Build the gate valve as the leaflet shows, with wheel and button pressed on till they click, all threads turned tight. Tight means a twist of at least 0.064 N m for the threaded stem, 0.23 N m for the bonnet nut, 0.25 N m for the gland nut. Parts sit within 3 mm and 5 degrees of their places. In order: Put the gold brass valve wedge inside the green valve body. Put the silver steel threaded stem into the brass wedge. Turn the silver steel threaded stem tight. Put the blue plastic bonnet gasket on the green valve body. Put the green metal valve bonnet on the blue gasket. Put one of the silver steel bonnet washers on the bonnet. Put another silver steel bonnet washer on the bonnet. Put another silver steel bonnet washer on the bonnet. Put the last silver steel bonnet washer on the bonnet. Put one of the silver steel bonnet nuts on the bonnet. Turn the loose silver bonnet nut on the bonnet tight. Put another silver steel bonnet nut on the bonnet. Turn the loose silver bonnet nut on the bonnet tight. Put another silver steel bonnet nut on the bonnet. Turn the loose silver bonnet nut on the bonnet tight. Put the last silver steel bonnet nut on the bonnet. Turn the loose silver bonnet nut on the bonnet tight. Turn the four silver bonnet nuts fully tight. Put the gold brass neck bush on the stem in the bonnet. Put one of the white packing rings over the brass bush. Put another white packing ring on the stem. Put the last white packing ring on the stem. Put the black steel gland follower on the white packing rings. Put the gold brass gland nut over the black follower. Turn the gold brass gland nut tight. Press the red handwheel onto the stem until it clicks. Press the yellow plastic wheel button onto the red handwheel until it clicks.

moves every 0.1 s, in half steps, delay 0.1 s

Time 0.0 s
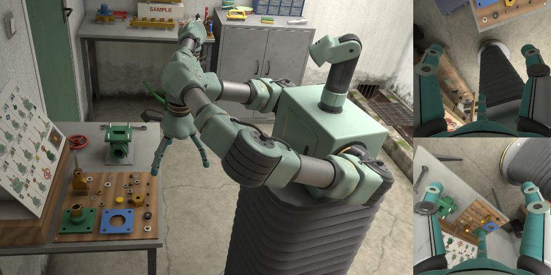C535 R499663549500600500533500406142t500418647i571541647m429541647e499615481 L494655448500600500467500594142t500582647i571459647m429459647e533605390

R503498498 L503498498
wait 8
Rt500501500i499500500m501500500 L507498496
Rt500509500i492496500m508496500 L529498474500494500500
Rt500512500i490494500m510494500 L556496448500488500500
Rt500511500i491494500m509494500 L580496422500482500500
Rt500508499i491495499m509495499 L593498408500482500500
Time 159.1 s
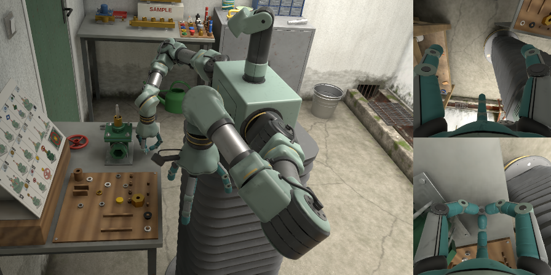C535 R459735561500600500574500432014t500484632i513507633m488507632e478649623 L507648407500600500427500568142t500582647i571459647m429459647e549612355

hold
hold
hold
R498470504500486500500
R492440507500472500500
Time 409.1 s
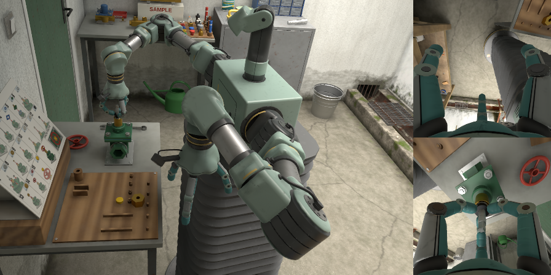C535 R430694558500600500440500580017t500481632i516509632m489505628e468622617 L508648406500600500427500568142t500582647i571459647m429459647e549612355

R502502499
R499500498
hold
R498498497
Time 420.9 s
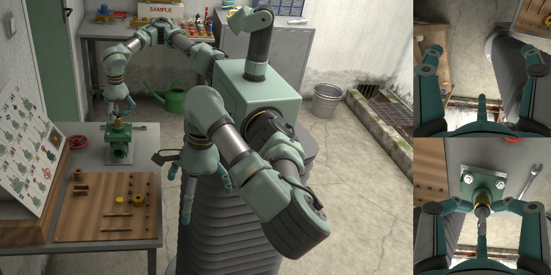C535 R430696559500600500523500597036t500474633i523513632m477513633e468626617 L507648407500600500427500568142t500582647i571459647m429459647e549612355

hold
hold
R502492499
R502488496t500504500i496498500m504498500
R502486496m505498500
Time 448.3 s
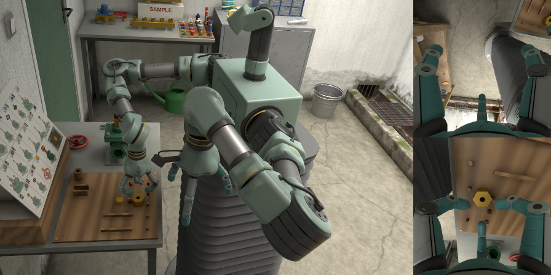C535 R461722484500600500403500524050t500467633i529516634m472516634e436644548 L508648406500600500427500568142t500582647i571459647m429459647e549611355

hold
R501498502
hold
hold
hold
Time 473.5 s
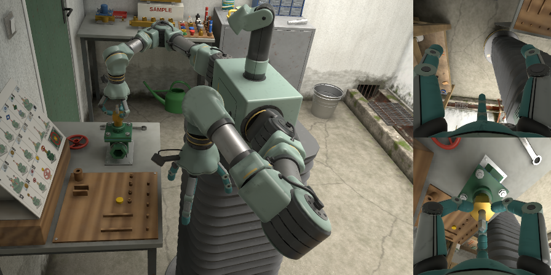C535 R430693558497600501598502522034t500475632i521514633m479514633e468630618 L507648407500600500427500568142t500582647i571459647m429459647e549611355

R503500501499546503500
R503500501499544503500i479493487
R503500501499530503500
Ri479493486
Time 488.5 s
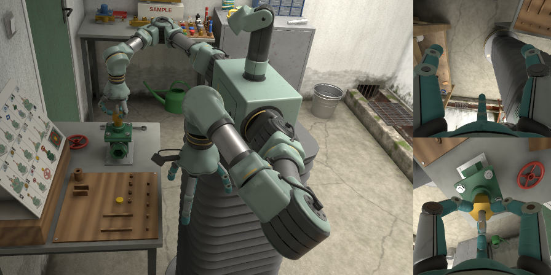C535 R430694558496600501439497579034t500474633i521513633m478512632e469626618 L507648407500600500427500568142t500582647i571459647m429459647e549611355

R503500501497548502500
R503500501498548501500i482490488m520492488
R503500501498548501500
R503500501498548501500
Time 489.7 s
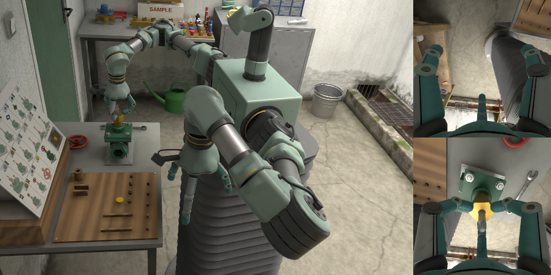C535 R430694558497600501518499598034t500474633i521513632m478512632e469628618 L507648407500600500427500568142t500582647i571459647m429459647e549612355

R503498501498548501500t500512492i483491490m518494491
R503500501498548501500t500513490i481490488m520493489
R503500501498546501500t500510493i486493492m515495493e496500498
R503498501497546502500t500511492i485492491m516495492
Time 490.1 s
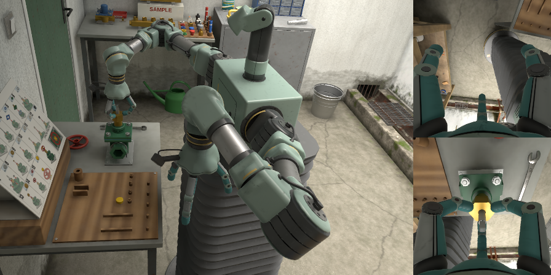C535 R430694558497600502549500587034t500474633i521513632m478512632e468629618 L507648407500600500427500568142t500582647i571459647m429459647e549611355

R503498501497546502500t500512492i483491490m518494491
R503500501497548502500t500511492i484492491m517494491
R503500501498546501500t500510493i486493492m516495493
R503500501498546501500t500511492i484491491m517494491
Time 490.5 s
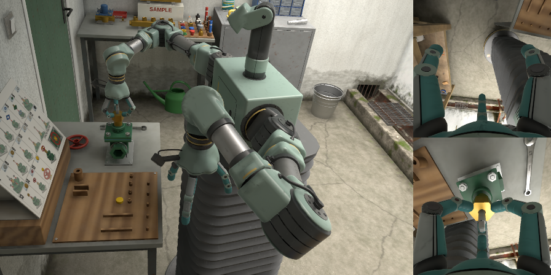C535 R430694558497600501572502570034t500474633i521513633m478512632e469629618 L508648407500600500427500568142t500582647i571459647m429459647e549611355

R502498499498546501500t500513491i482490489m519493490
R503498501498548501500m520493489
R503498501498548501500
R503500501498546501500
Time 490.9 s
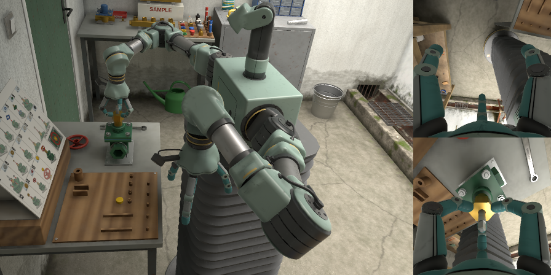C535 R430694558497600501587502549034t500474633i521513633m478512632e469630618 L507648407500600500427500568142t500582647i571459647m429459647e549611355

R503500501499546503500
R503500501499546503500
R503498501498546501500
R501500502498546501500
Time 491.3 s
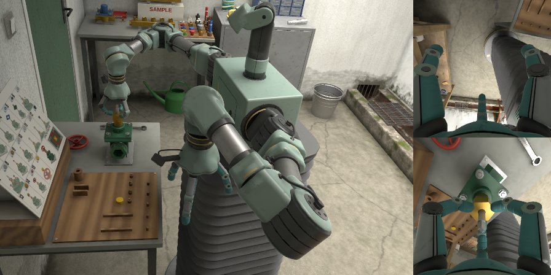C535 R430694558497600501598503519034t500475632i521513633m479513633e469631618 L508648407500600500427500568142t500582647i571459647m429459647e549611355

R501500502498548501500
R503500501498548501500e496498498 Le498500501
R503500501498546501500
R503500501498544501500
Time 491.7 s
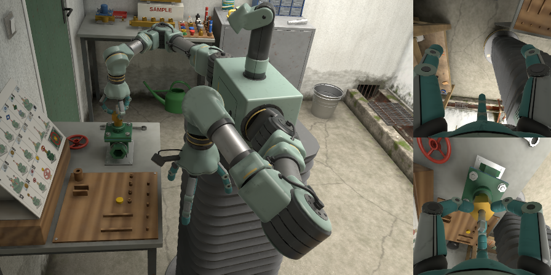C535 R430694558497600501599503490034t500475632i521513632m479513633e469631618 L507648406500600500427500568142t500582647i571459647m429459647e549611355

R503500501498530501500
hold
hold
Ri481491489m520492488
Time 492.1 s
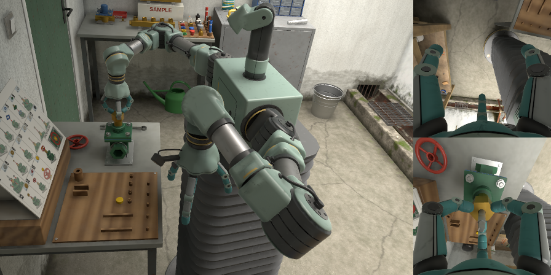C535 R430694558497600501597503476034t500475632i521513632m479513633e469631618 L507648407500600500427500568142t500582647i571459647m429459647e549611355

hold
R503500501500502500500
R503500501498516501500
R503500501498530501500
R503500501499542503500
R503500501499546503500
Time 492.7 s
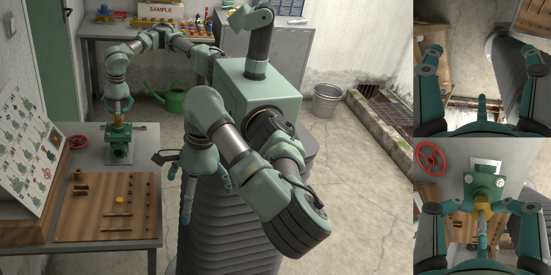C535 R430694558497600501595503468034t500475632i521513632m478513633e469632618 L507648407500600500427500568142t500582647i571459647m429459647e549611355

R502500499498546501500
R503500501498546501500
R503500501498546501500
R503500501498546501500
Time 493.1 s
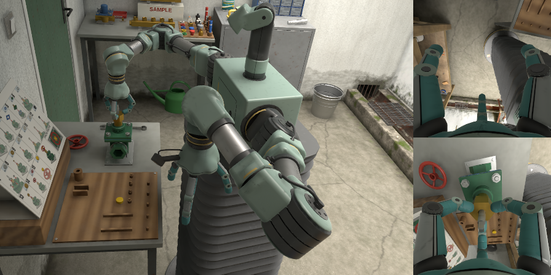C535 R430694558497600501582503443034t500475632i521513632m478513633e469632618 L507648407500600500427500568142t500582647i571459647m429459647e549611355

R503498501498546501500
R503498501498548501500
R503498501498548501500i481492489m521492486
R502498499499546503500
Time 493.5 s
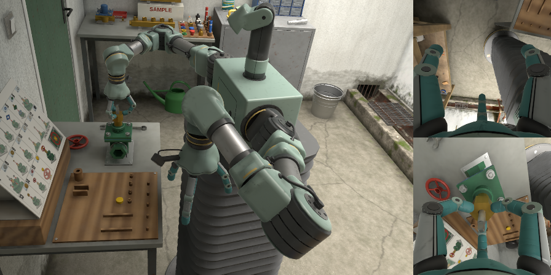C535 R430694558497600501559502419034t500476631i521513632m478513633e469634618 L507648407500600500427500568142t500582647i571459647m429459647e549611355

R502498499499546503500
R502498499499546503500
R502498499498546501500
R503498501498546501500
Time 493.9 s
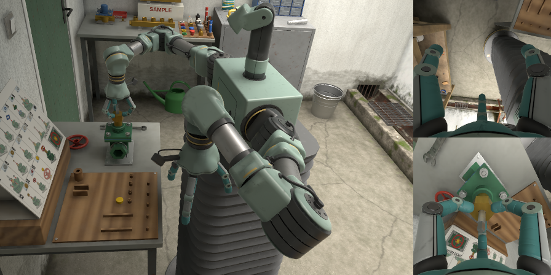C535 R430694558497600501533502406034t500476631i521513632m478513633e469635618 L507648407500600500427500568142t500582647i571459647m429459647e549611355

R503498501498546501500
R503498501498546501500
R502498499498548501500e497498499
R502498499498548501500
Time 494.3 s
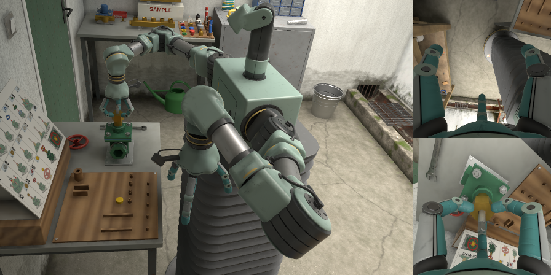C535 R430694558497600501509501400034t500476631i521514632m478513633e469635618 L507648407500600500427500568142t500582647i571459647m429459647e549611355

R502498499499546503500
R500498500499546503500t500511493
R500498500498546501500
R501498502498544501500
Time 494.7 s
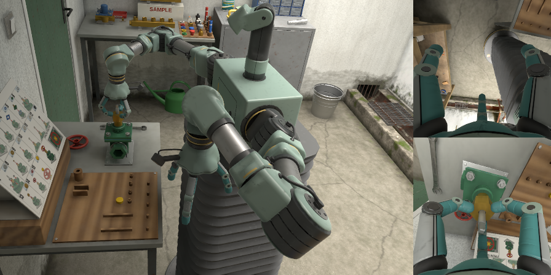C535 R430694558497600501480500402034t500476631i521514632m478513633e469635618 L508648407500600500427500568142t500582647i571459647m429459647e549611355

R501498502498530501500
hold
hold
Rt500510494m521491485
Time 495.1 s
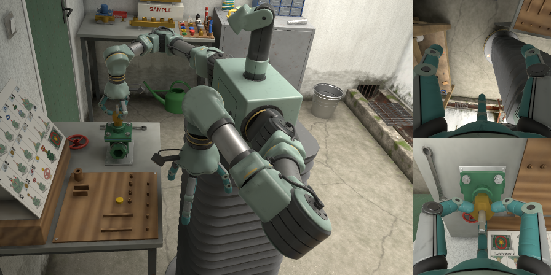C535 R430694558497600500460499408034t500476631i521514633m479514633e469636618 L508648406500600500427500568142t500582647i571459647m429459647e549611355

hold
Rt500508496i485494493m517493490
Rt500503499i495498498m506497497
Rt500499500i501500500m499500500
Rt500498500i502501500m498501500
Rt500496500i503501500m496502500
Rt500495500i503502500m496503500
Rt500494501i506503500m494503500
Ri505502500m496501500
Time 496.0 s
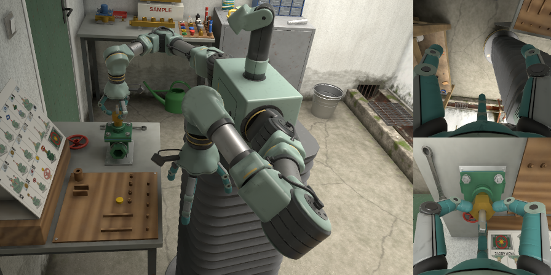C535 R430694559497600500460499408042t500471631i524516633m475516633e469636618 L507648407500600500427500568142t500582647i571459647m429459647e549611355

R503498498500498500500t500497502i503501500
R503498498500484500500
R503498498502468499500i500499500
R503496501503458501500
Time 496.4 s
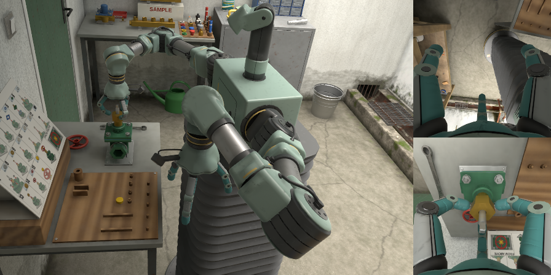C535 R430694558497600500465499406049t500468633i528517633m472516634e469636618 L507648407500600500427500568142t500582647i571459647m429459647e549611355

R503496501503454501500
R503498501503454501500
R503498501502454499500
R502498499502454499500
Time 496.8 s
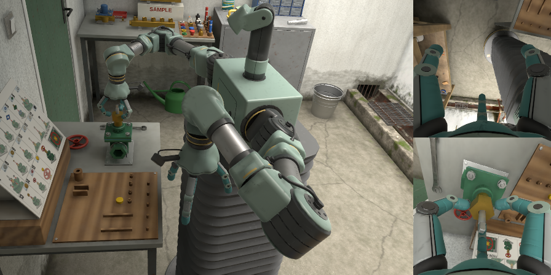C535 R430694559497600501493501400049t500468633i528516633m472516634e469635618 L507648407500600500427500568142t500582647i571459647m429459647e549611355

R500496500502452499500
R502498499502452499500
R503498501502454499500
R503498501500454500500
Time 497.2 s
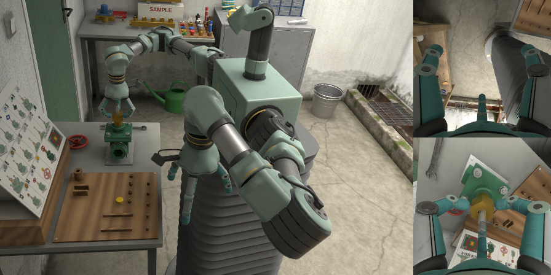C535 R430694558497600501522502402049t500468633i528516633m472516634e469635618 L507648407500600500427500568142t500582647i571459647m429459647e549611355

R503496501501454502500
R503496501503454501500
R502498499503454501500
R502498499502452499500
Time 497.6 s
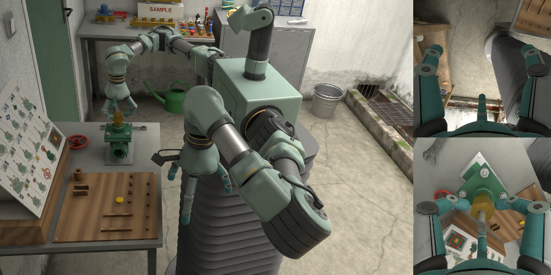C535 R430694559497600501549503413049t500468633i528516633m472516634e469634618 L507648407500600500427500568142t500582647i571459647m429459647e549611355

R502498499502452499500
R503498501502454499500e497490499
R503498501502454499500
R503496501500454500500
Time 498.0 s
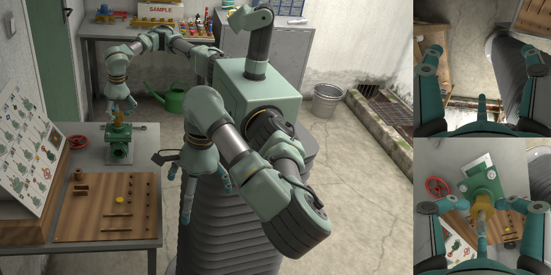C535 R430694558497600501570503428049t500468633i528516633m472516634e469633618 L507648407500600500427500568142t500582647i571459647m429459647e549611355

R503498501500454500500
R503498501503454501500
R502498499503454501500
R502496499503452501500
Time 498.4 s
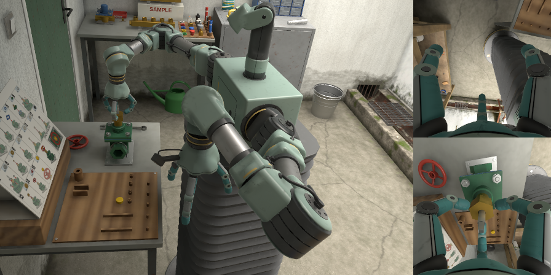C535 R430694559497600501587503451049t500468633i528516633m472516634e469632618 L507648407500600500427500568142t500582647i571459647m429459647e549611355

R502496499502452499500
R503498501502454499500
R503498501502454499500
R503498501502454499500
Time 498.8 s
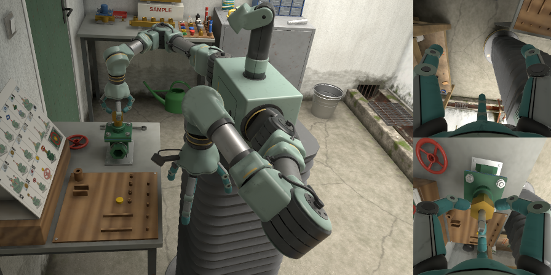C535 R430694558497600501598503482049t500468633i528516633m472516634e469632618 L507648407500600500427500568142t500582647i571459647m429459647e549611355

R503496501500454500500
R500498500500454500500
R501498502503454501500
R503498501503452501500
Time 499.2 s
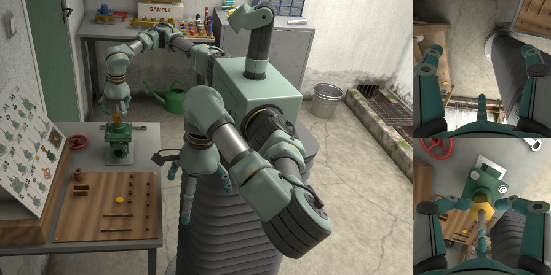C535 R430694558497600501600503508049t500468633i528516633m472516634e469631618 L507648407500600500427500568142t500582647i571459647m429459647e549611355

R503496501503452501500
R502496499502454499500
R502498499502454499500
R502498499502454499500
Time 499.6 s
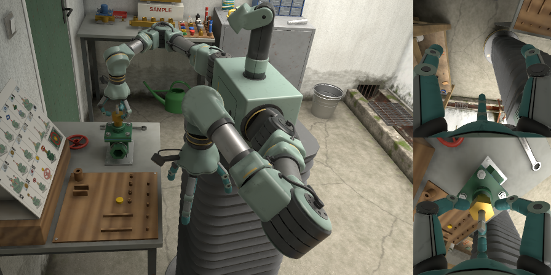C535 R430694558496600502592503540049t500468633i528516633m472516634e469631618 L507648407500600500427500568142t500582647i571459647m429459647e549611355

R503498501500454500500
R503496501500454500500e499490498 Le498500501
R503498501502454499500
R503498501503452501500
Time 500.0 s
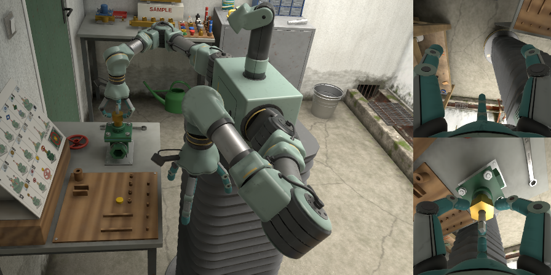C535 R430694558496600501579502562049t500468633i528516633m472516634e469630618 L507648407500600500427500568142t500582647i571459647m429459647e549611355

R502498499503452501500
R502496499501454502500
R503496501502454499500
R503498501502454499500
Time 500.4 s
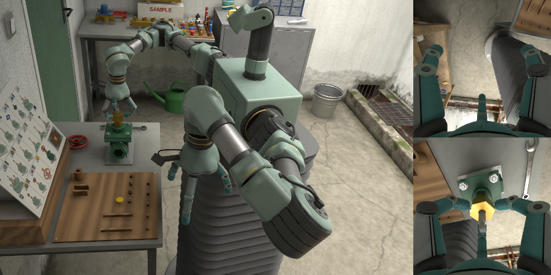C535 R430694558496600501554501584049t500468633i528516633m472516634e469629618 L507648407500600500427500568142t500582647i571459647m429459647e549611355

R503498501502454499500
R502498499502454499500
R503496501502456499500
R503496501500470500500
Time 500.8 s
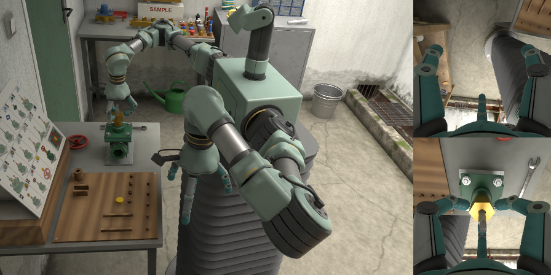C535 R430694558496600501528500596049t500468633i528516633m472516634e469628618 L507648407500600500427500568142t500582647i571459647m429459647e549611355

R503498501
R503498501500496500500
hold
hold
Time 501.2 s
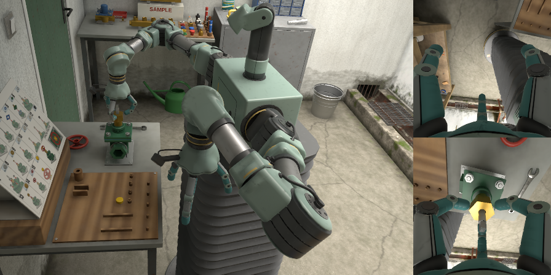C535 R430694559496600501518500598049t500468633i528516633m472516634e469628618 L507648407500600500427500568142t500582647i571459647m429459647e549611355

R502498499500484500500
R502498499501468502500
R502498499503456501500
R503498501503454501500
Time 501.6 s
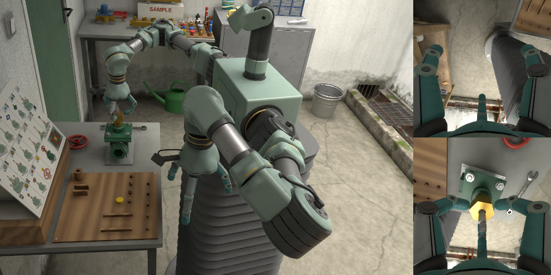C535 R430694558496600501506499600049t500468633i528516633m472516634e469628618 L507648407500600500427500568142t500582647i571459647m429459647e549611355

R503496501502454499500
R503496501502454499500
R500496500502452499500
R500498500502452499500
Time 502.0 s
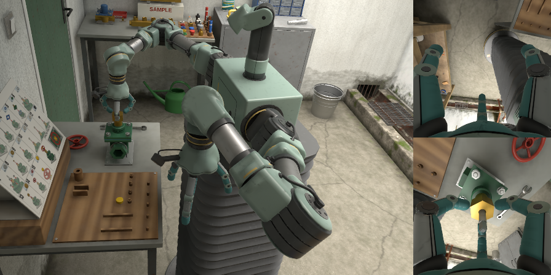C535 R430694558496600501481498598049t500468633i528516633m472516634e469627618 L507648407500600500427500568142t500582647i571459647m429459647e549611355

R502498499500452500500
R503498501500454500500e498492497
R503498501502454499500
R503498501503454501500
